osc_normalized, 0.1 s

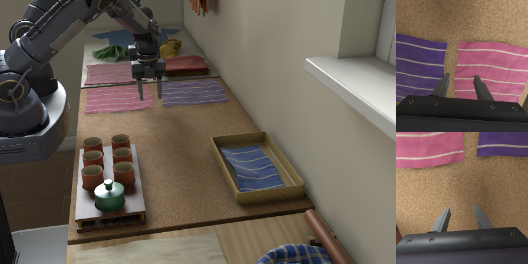R 453 28 96, 0 -1 -100, 100 0 0, 50. L 453 211 97, 0 0 -100, -100 0 0, 51. Base. Camera 357 -1399 676, 16 88 -45, 98 -18 -1

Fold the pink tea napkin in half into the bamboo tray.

[-0.054, 0.073, -0.005, -0.003, -0.001, 0.000, 0.06, -0.056, 0.067, -0.004, 0.000, 0.000, 0.000, 0.05, 0.000, 0.000, 0.000]
